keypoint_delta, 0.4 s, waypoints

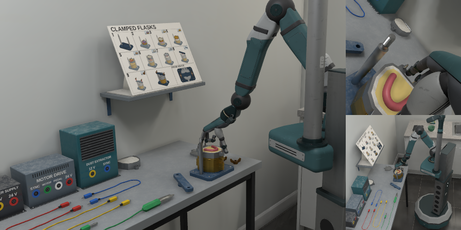R 140 515 1526, -1 100 -1, -85 -1 53, 73, tips 15 -12 123, 15 106 123, 6 45 70. Base. Camera 615, -1 23 97, 100 4 0

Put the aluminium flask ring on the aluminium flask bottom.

R491467505492502499500500496t500500499i500499500m500499503 B500500500
